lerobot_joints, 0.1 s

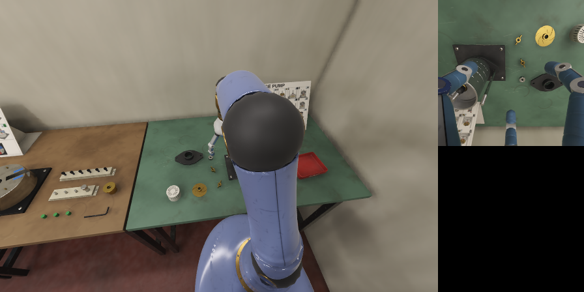R joints -48 16 -49 107 13 63 -65, 460 48 1105, 0 0 -100, 50 86 1, 110, tips 0 -63 147, 54 32 146, -55 32 147. Torso joints 595. Base. Head -9 49. Camera 17 139 1617, 65 -10 -75, -15 -99 0
{"j1.pos": -48.3, "j2.pos": 15.6, "j3.pos": -48.6, "j4.pos": 107.4, "j5.pos": 13.4, "j6.pos": 62.6, "j7.pos": -65.2, "grip.pos": 77, "thumb_x.pos": 0.0, "thumb_y.pos": -62.8, "thumb_z.pos": 147.0, "index_x.pos": 54.4, "index_y.pos": 31.6, "index_z.pos": 146.4, "middle_x.pos": -54.8, "middle_y.pos": 31.5, "middle_z.pos": 146.7, "t1.pos": 594.8, "forward.pos": 0.0, "left.pos": 0.0, "turn_left.pos": 0.0, "pan.pos": -8.5, "tilt.pos": 48.7}

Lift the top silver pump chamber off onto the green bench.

{"j1.pos": -41.0, "j2.pos": 18.9, "j3.pos": -50.2, "j4.pos": 101.9, "j5.pos": 15.7, "j6.pos": 66.5, "j7.pos": -73.7, "grip.pos": 78, "thumb_x.pos": 0.0, "thumb_y.pos": -63.0, "thumb_z.pos": 146.9, "index_x.pos": 54.7, "index_y.pos": 31.8, "index_z.pos": 146.4, "middle_x.pos": -55.0, "middle_y.pos": 31.9, "middle_z.pos": 146.5, "t1.pos": 595.3, "forward.pos": 0.1, "left.pos": -0.1, "turn_left.pos": 0.0, "pan.pos": -8.5, "tilt.pos": 48.8}
